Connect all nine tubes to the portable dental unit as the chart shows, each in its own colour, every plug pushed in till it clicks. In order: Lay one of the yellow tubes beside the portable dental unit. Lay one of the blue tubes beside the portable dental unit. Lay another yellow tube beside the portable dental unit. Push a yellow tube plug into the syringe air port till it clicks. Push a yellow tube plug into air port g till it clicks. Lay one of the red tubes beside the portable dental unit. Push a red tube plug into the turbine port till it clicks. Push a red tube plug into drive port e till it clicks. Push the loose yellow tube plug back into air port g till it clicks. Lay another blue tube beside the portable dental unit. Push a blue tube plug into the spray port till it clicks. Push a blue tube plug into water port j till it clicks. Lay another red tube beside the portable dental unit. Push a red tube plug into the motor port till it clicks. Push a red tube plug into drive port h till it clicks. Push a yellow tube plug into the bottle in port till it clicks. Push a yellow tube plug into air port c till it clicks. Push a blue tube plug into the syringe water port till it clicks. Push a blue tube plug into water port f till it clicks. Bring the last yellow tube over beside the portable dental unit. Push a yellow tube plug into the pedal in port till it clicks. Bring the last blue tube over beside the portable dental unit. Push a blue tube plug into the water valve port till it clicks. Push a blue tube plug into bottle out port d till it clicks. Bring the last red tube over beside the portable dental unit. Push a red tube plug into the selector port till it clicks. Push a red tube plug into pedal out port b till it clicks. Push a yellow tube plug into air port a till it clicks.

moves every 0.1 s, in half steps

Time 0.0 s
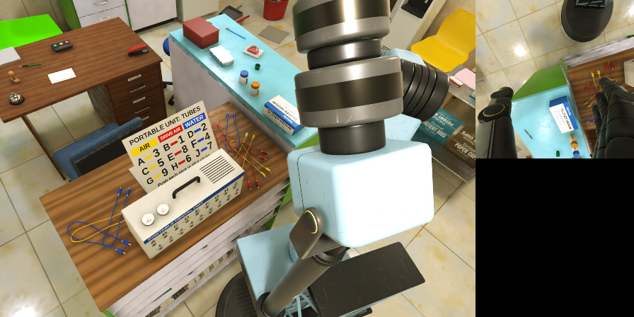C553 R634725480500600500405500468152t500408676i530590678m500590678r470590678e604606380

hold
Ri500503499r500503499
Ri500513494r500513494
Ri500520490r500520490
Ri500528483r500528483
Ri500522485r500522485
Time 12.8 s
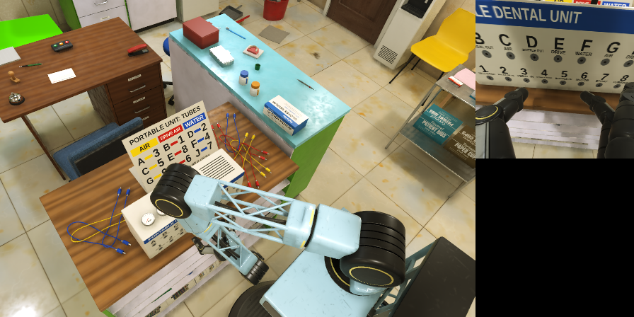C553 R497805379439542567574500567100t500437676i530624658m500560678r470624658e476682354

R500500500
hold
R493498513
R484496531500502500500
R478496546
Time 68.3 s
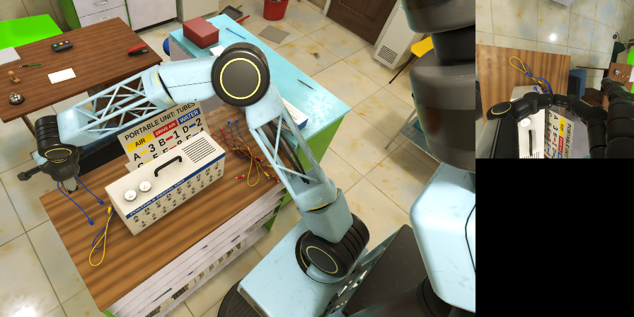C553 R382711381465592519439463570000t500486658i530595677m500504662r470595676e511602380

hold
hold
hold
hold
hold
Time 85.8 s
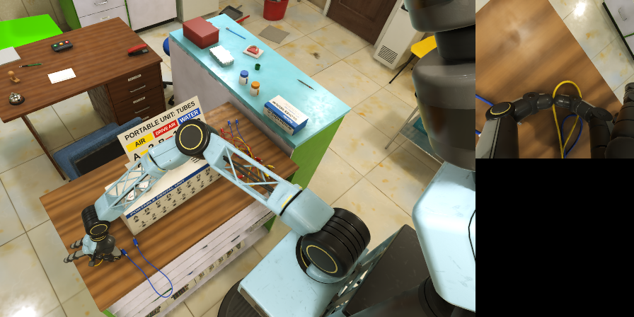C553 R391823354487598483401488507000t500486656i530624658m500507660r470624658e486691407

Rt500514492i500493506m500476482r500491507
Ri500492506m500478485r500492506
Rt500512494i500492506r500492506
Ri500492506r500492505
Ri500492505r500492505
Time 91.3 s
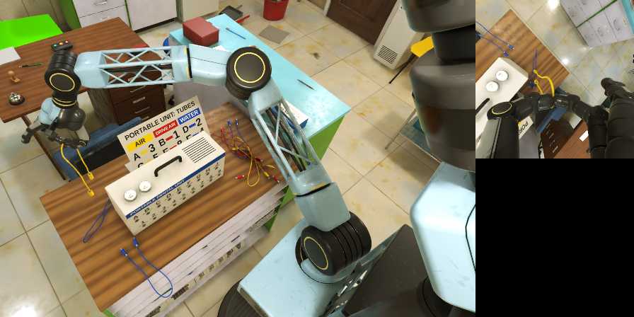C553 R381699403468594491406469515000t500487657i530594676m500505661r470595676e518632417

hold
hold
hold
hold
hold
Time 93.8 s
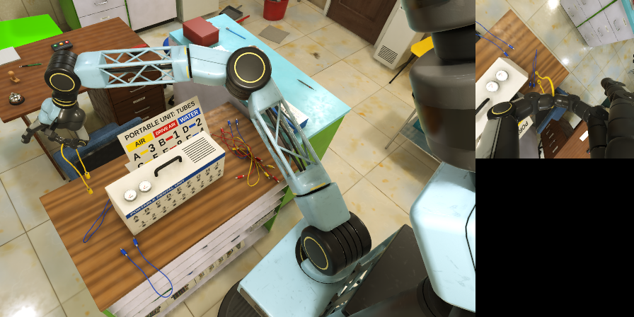C553 R381699403468594491406469515000t500487657i530594676m500505661r470595676e518632417

hold
hold
hold
hold
R504500496
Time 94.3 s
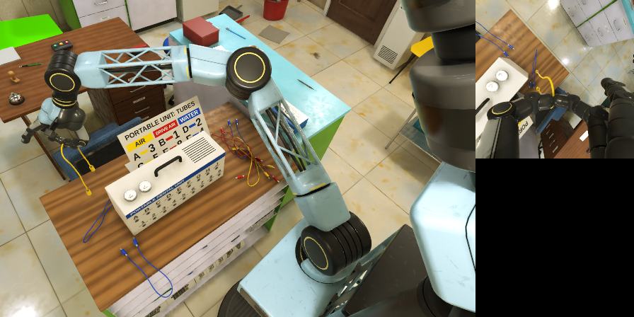C553 R381699403468594491406469515000t500487657i530594676m500505661r470595676e518632417

R508500491
R512498484499502499500
R518498476
R525498468497502500500
R530496460496504499500
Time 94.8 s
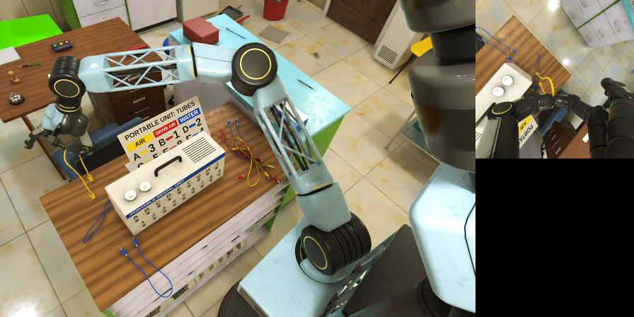C553 R386699397468594490406470517000t500487657i530594676m500505661r470595676e521628417

R537494450497504497500t500507496m500487491e525472497
R544494440497504497500t500506497m500488492e528470497
R552494434496506496500e534464494
R562496432494506494500t500508496m500486491e537460491
R568498435494508494500t500507496m500487491e544460492
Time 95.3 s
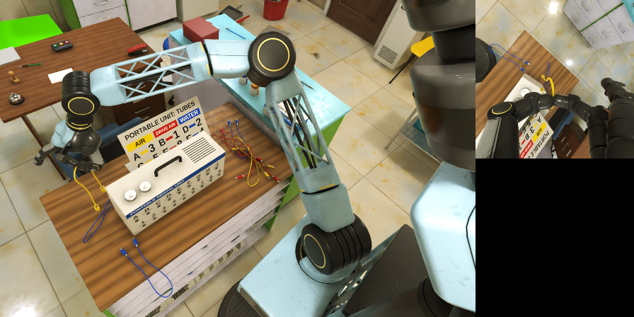C553 R400698380470595489406473523000t500487657i530594676m500505661r470595676e530619415

R575500439494508494500t500509496m500485490e548462493
R580500452493508496500t500510495m500482488e554464496
R583504466493508496500t500511493m500480486e558466497
R584508479494508494500t500513492m500478484e561474503
R586512494493508493500t500514491m500476482
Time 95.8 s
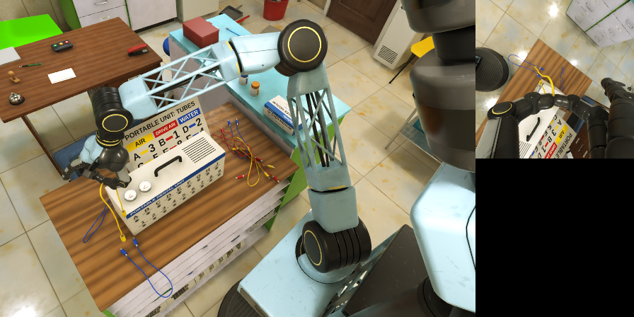C553 R422700369473595488408478532000t500488657i530594676m500505661r470595676e546608414

R588514510493508493500
R590516525493508493500
R588518538494508494500e581498520
R589522549494508494500e582506524
R586524558494508494500e584510522
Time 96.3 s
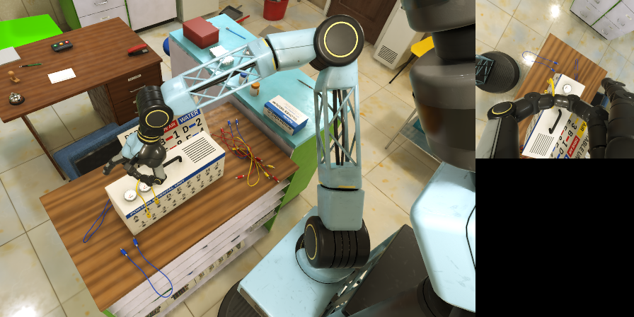C553 R446705378476596485410484541000t500488657i530594676m500505660r470595676e567605417

R585524562494508494500e582514518
R583524563496506493500e580516518
R582526565496506493500e577518516
R578532566497508494500e574520513
R578534566497508494500t500513492m500478484r500499500e570522511
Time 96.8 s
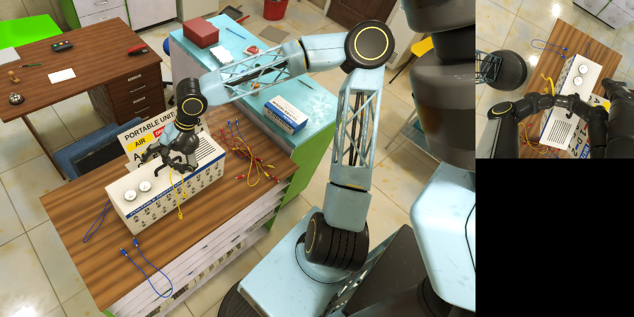C553 R469713396478596483413489548000t500488657i530594676m500505660r470595676e590609421

R573536568497508494500t500510494i500499500m500481487e565522510
R571540568497508494500m500482488e560524510
R566546567496508493500t500507497i500498501m500487492r500498501e553528512
R562550565496506493500i500500501r500499500e545528510
R556550563497506494500i500501500r500501500e540528511
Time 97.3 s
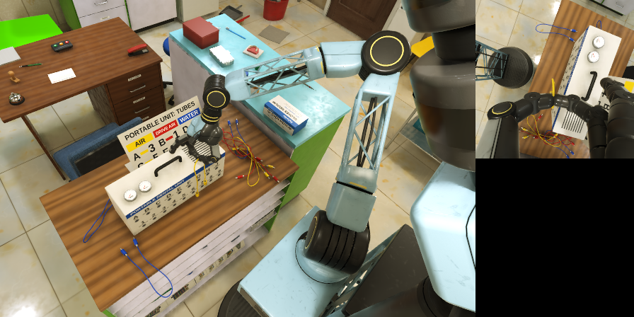C553 R487725415482596480416495554000t500488657i530593677m500505661r470592677e607617425

R552550558499508496500r500501500e534528511
R545546554499506496500t500508495m500485490e527526509
R538542547499506496500t500507496m500486491e519524510
R532538542m500487492e514520508
R526536533500504497500t500508495m500485490e510518510
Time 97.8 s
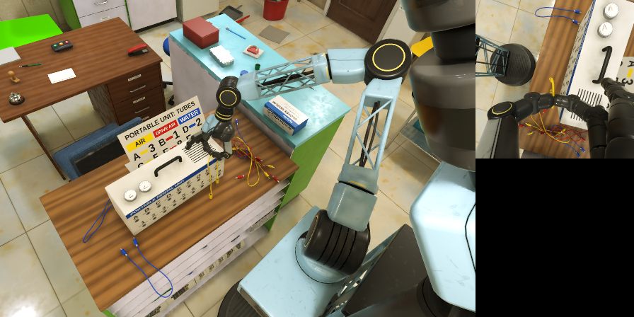C553 R498737428483596479419499558000t500487657i530594677m500505661r470594677e615625428

R524546521500504497500t500510495m500483489r500501500e506522511
R523558511t500509495m500484489r500500499e504526513
R521562498t500507496m500486491r500499500e506524511
R525558485500500500500t500509495m500484489
R533550465t500510494m500482487r500501500
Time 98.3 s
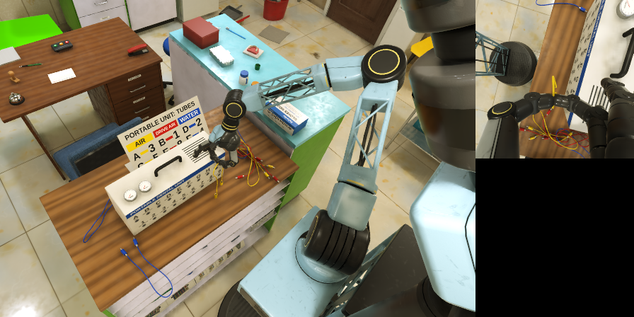C553 R505752428484596478420500560000t500488657i530594677m500505661r470593677e617632431

R540540453499502501500t500512493m500480486e524502492
R547536445t500513492m500478484e532500489
R551536444499500501500m500479485e532498487
R550538442t500509495i500498501m500484489r500497501e528498488
R550540442497500500500t500507496m500486491
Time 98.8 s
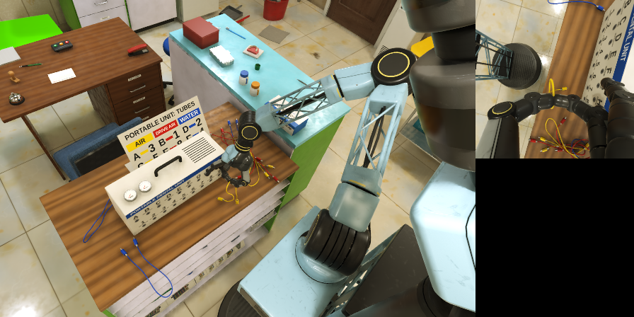C553 R518763413483596477420500560000t500488657i530593677m500505661r470593677e624632428

R547544445i500499500r500499500
R544550448499500501500i500501499r500501500e513508498
R542556451t500509495m500484489r500502499e509518505
R539558454499500501500t500510494i500502499m500482487
R537560455t500512493m500480486
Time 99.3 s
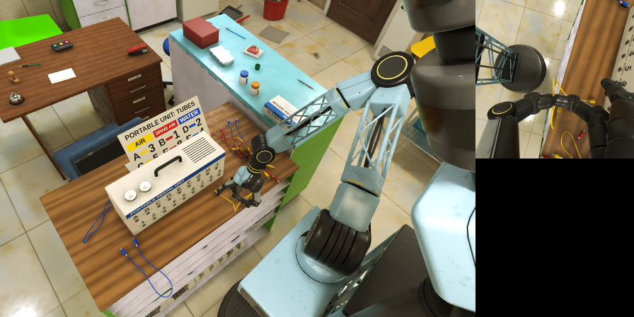C553 R530779400481595476420500560000t500488657i530594676m500505661r470594676e627635429

R537564458497500500500t500513492m500478484r500501500e496532518
R532566464t500514491m500476482e499546524
R526568470499500501500e498554526
R519570477e496560527
R514572483500500500500e499572527
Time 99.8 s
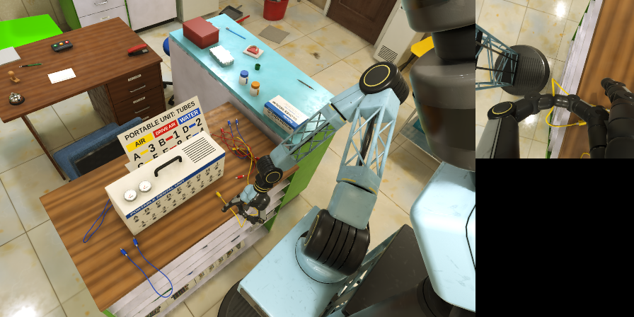C553 R537798391480595474420500560000t500488657i530594676m500505661r470595676e626648435

R512572484e503580525
R511572486499498501500e509586520
R511574486
R512572487500500500500
R508566491
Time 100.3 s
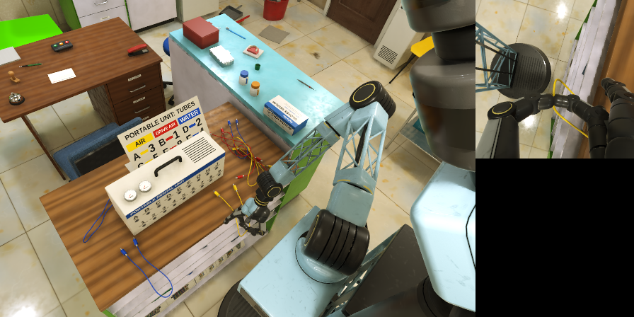C553 R540818388480594473420500560000t500488657i530594676m500505661r470595676e629671441

R504558496500500500500
R500554500
R497558503
R497550503r500491505
R497544509486496486500r500492505
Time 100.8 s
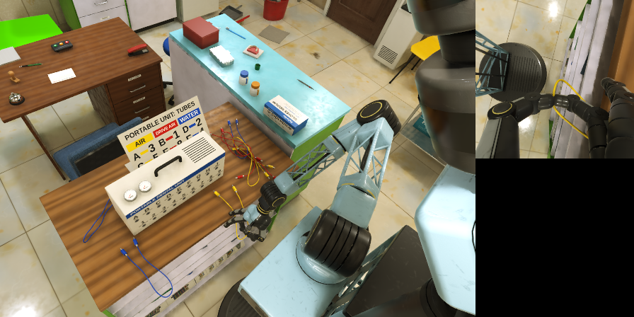C553 R541824385474594478423494564000t500488657i530594676m500505661r470618662e641687437

R496540521r500492506
Rr500492506
Rr500492506
Rr500492506
Rr500492507
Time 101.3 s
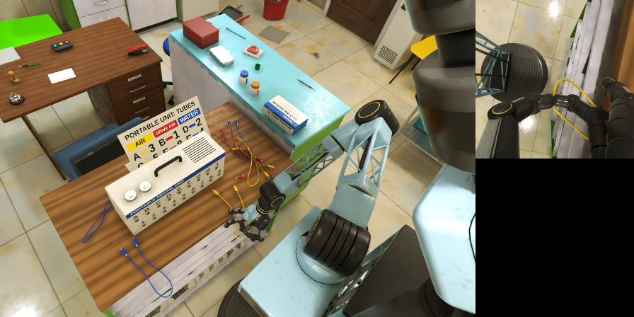C553 R541825386475594477424495564000t500488657i530594676m500505661r470627654e640688437

Rr500491508
hold
R495524517491488492500r500491508
R496524513
hold
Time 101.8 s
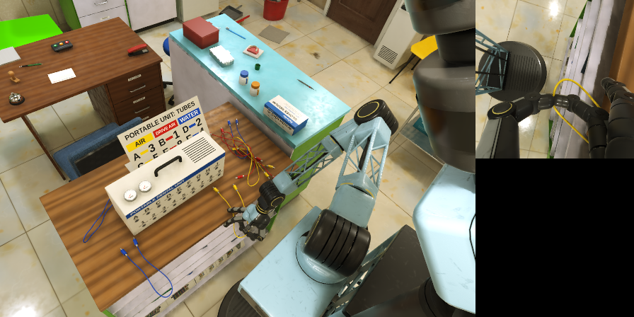C553 R540826387474594478423494563000t500488657i530594676m500505661r470629653e639688438

hold
R497514509t500513492i500502500m500477483r500495505
R497510509t500505495i500511495m500489490r500496504
R497510506t500494499i500520489m500507497r500498502
R500502497t500487502i500522486m500518499r500498502
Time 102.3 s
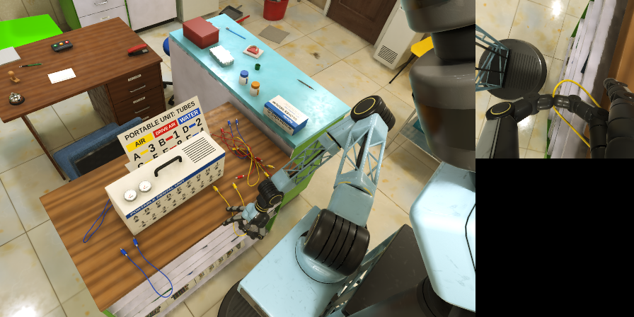C553 R540826388476594477420494560000t500486656i530599674m500509659r470631651e636685439

R499488496t500486503i500524484m500520501
R496470501t500488502i500525482r500495505
R493452507493502496500t500495500i500526480m500505501r500495506e473434505
R495440511496506499500t500501500i500510492m500498500r500495505e490432493
R492434523497516500500t500502500i500503498m500498500r500497503e508428486
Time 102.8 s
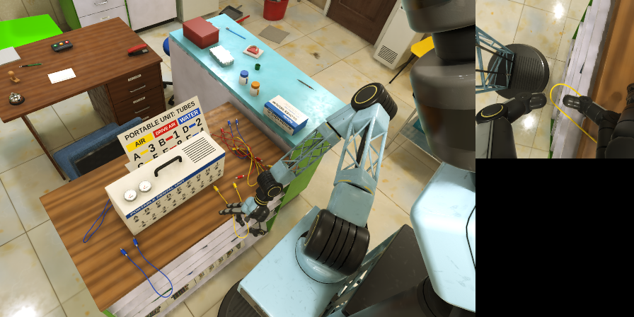C553 R539815390477594474422499563025t500474658i530627655m500523660r470625657e631672440

R488430536499522501500i500499501e519426477
R485426544499526504500r500502498e531428468
R485426547499530507500e539434462
R485428547497530509500e539442460
R485434544497528509500
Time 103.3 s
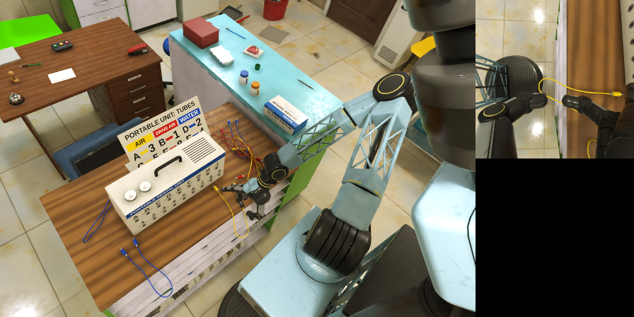C553 R535795402467592480441496581024t500475658i530625657m500523660r470623659e638653432

R488448536497522506500
R492464523499516504500
R496482513
hold
R499500501
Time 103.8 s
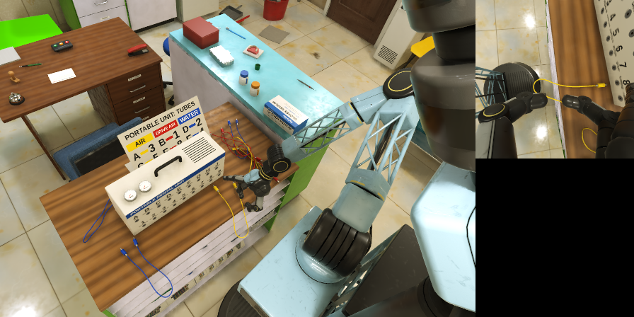C553 R533788407463591483450496586024t500475658i530625657m500523660r470623659e642646427

hold
R500500500
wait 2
R497500503 B499500500
R494500506 B496500500
R490500510 B493500500
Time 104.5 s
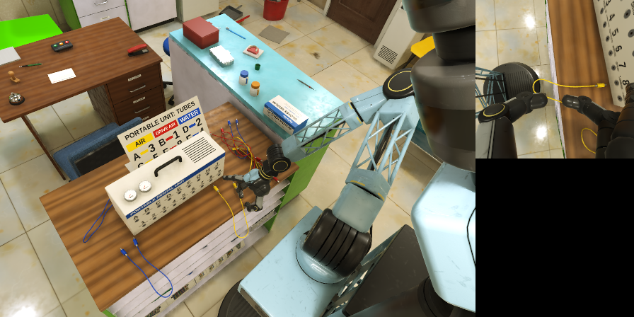C553 R533788407463591483450496586024t500475658i530625657m500523660r470623659e642646427

R488500513e497510506 B491500500
R485500516500502500500 B490500500
R483500517 B488500500
R481500520 B486500500
R481500520 B485500500
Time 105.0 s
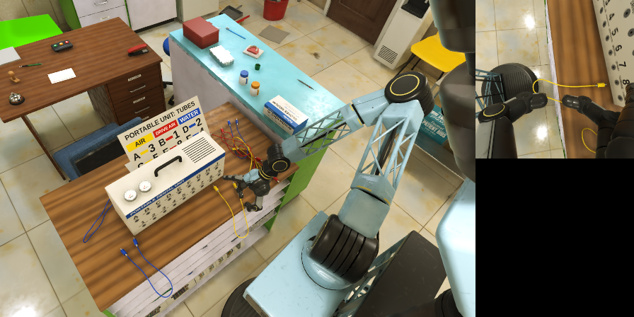C553 R533788407463591483450496587024t500475658i530625657m500523660r470623659e643648424

R479500522 B485500500
R478500520e489512512 B485500500
R479500519 B486500500
R485500516 B488500500
R486500514 B490500500
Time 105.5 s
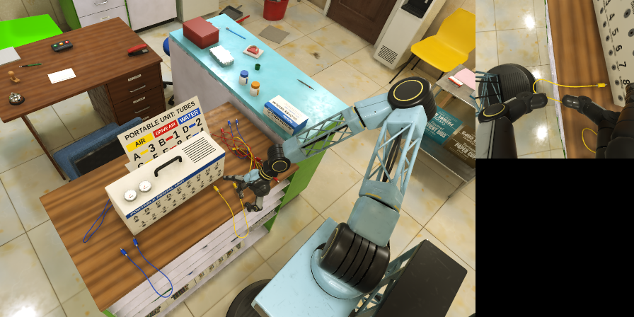C553 R533788407463591483450496587024t500475658i530625657m500523660r470623659e646650422

R488500513 B492500500
R492500509 B494500500
R496500504 B496500500
hold
hold
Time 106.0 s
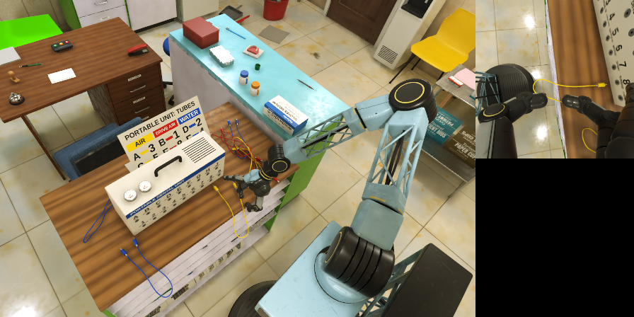C553 R533788407463591483450496587024t500475658i530625657m500523660r470623659e646650421

hold
R500480500
R500458500
R500444500497500500500e528480477
R499442504492502500500
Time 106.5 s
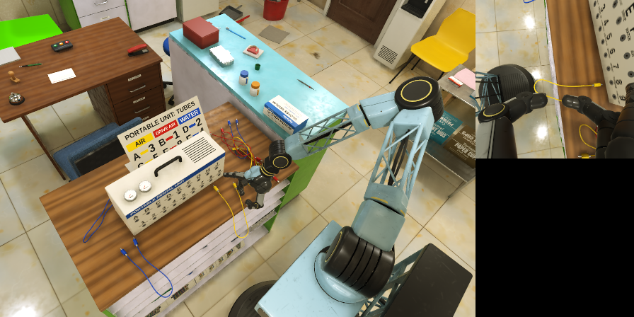C553 R533780407463591483450497587024t500475658i530625657m500523660r470623659e649646417

R500456520489514497500
R498474531487526496500
R495488537489534495500e497490497
R496494538491536495500
R498498537491534495500
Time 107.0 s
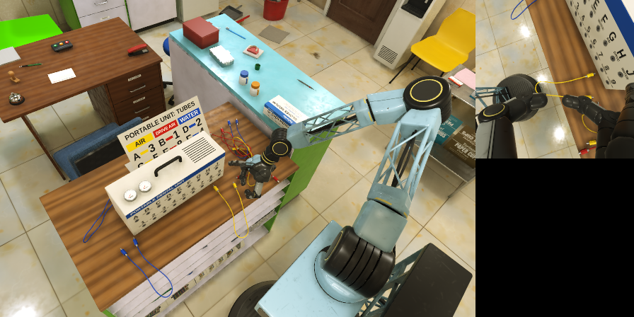C553 R533773415462591483473507596024t500475658i530625657m500523660r470623659e650642415

R498498537491534495500
R498500537491534495500
R498500537493536496500e484484499
R496500538493536496500e486486500
R499500538491534497500e480480500
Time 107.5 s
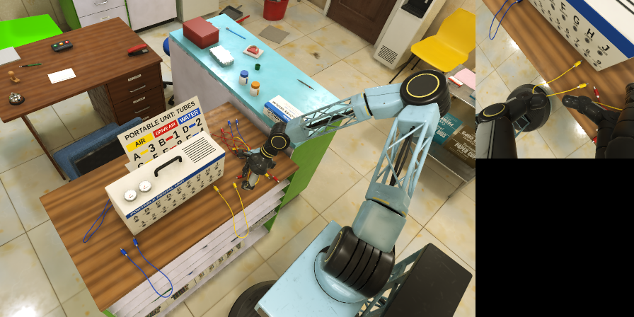C553 R532773425461591488507516598024t500475658i530625657m500523660r470623659e646637415

R498504537494534497500e469472501
R496510533499536499500e459464499
R498518528503536500500e435448498
R499524524506532500500e405432498
R499524513507522501500e392432496
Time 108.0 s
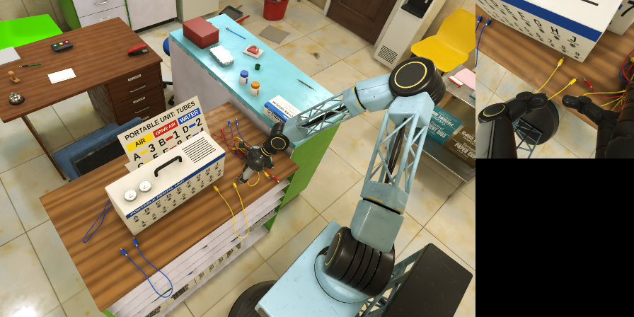C553 R531777434460591499538518591024t500475658i530625656m500523660r470623659e631627415

R499518504506512500500e395442493
R501512501506508500500e398448491
R501506504507506501500e401450485
R500508500504506501500
R500512497503506500500
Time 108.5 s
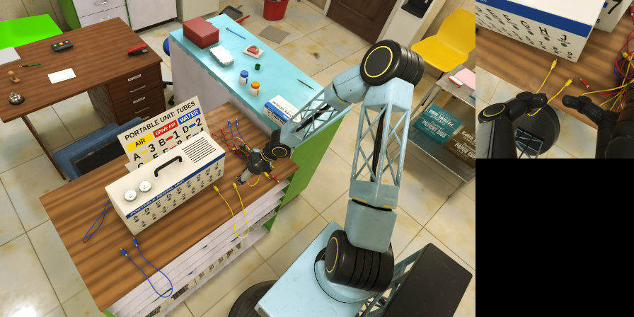C553 R531781435458591507546514588024t500475658i530625656m500523660r470623659e606615413

R501514499503506500500
R501508504506508500500e385476481
R502506510510508501500e378478477
R497514509513510501500e384494482
R500524503514512503500e402512495
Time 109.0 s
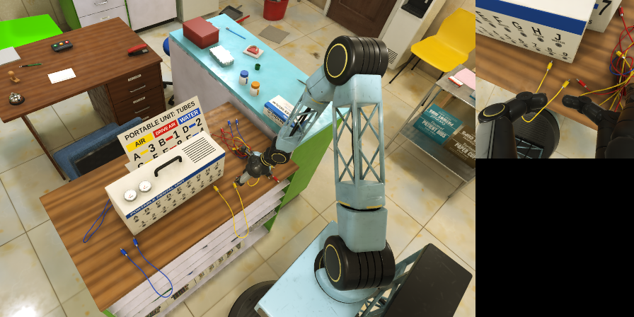C553 R531784437457589516552510585024t500475658i530625656m500523660r470623659e579610409

R503530503514512503500e421524504
R503536500518512504500e425538511
R500548494524514507500
R500558494528516508500
R501560496530518507500e426602540
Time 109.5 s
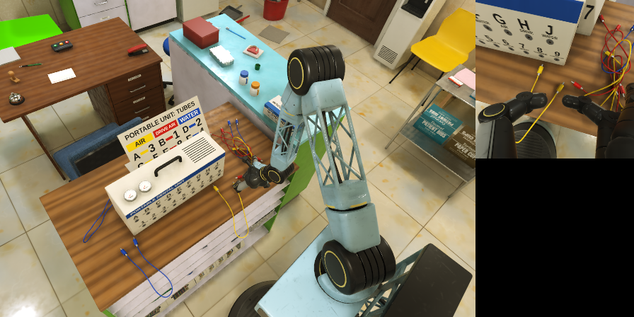C553 R531795437455581537562499579024t500475658i530625656m500523660r470623659e558624414

R503560494530518509500e444612546
R503558494528516511500e456624546
R501558493528514511500
R500550492524512509500
R501538493517510508500
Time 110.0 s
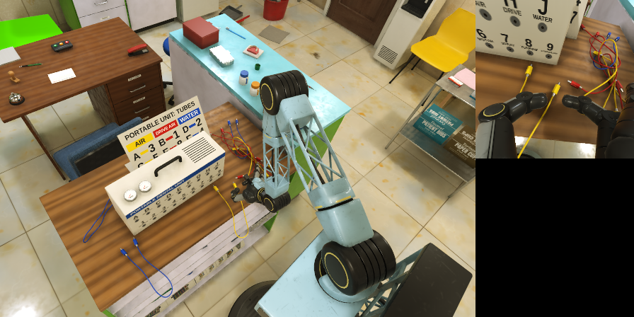C553 R531809437455565561572486568024t500475658i530625656m500523660r470623659e547653424

R501522496511506505500
R501512496
hold
hold
hold
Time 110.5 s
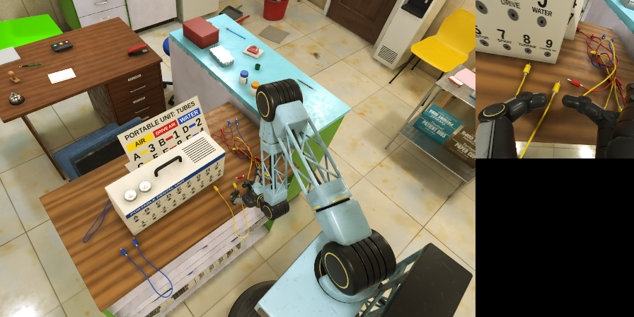C553 R531812437455561566574484565024t500475658i530625656m500523660r470623659e546661426

R499482499
R497468500500502500500
R497470503499508499500
R496484507499516499500
R493504510499524499500
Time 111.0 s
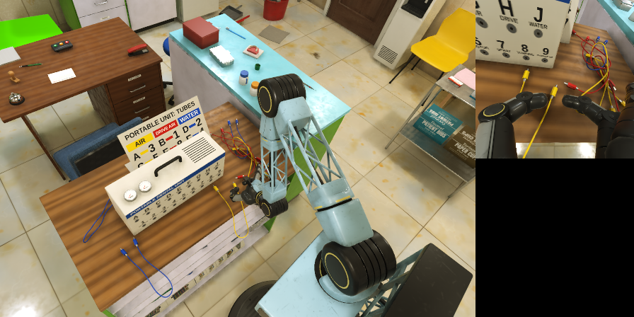C553 R531806438460561568578484561024t500475658i530625656m500523660r470623659e546654424

R492518511500528500500
R492522511500530500500e473522493
R493522510501528499500e469522492
R492516506501522499500
R494512506503514500500
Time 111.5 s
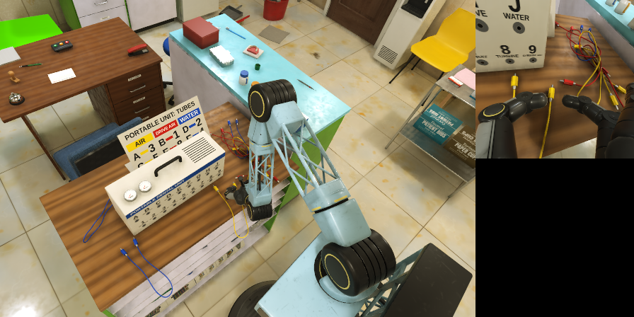C553 R529811440478561576591484539024t500475658i530625656m500523660r470623659e540659423

R500508503501508501500
R499502501500504500500
hold
hold
hold
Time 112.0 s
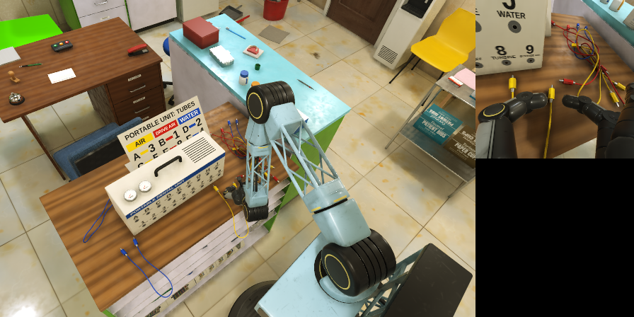C553 R529812441481561577592484536024t500475658i530625656m500523660r470623659e539661423

hold
R497514509506500503500
R492530517511500503500
R492536517511500503500
R493534513509500503500
